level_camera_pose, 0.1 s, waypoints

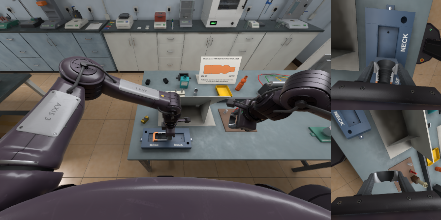R 318 445 268, 4 94 34, 33 -33 89, 55. L 24 618 281, 0 100 0, 0 0 -100, 56. Base. Head 0 53. Camera 717, 0 80 59, 100 0 0
R579611317504594534533467589055 L506655320500600500500500400056 B500500500 E500500

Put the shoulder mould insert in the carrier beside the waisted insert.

R579611317504594534533467589046 L506659320500600501501501400046 E496501
